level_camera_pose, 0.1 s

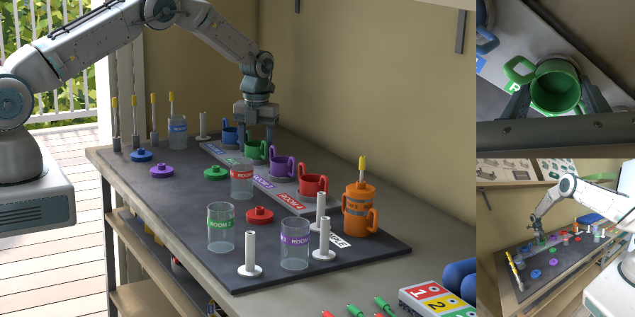R 49 597 1819, 0 100 0, 94 0 -33, 59. Base. Camera 656, 0 33 95, 100 0 0
R512649705500600500594500467059 B500500500

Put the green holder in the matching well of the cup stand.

R512649705500600500594500467074
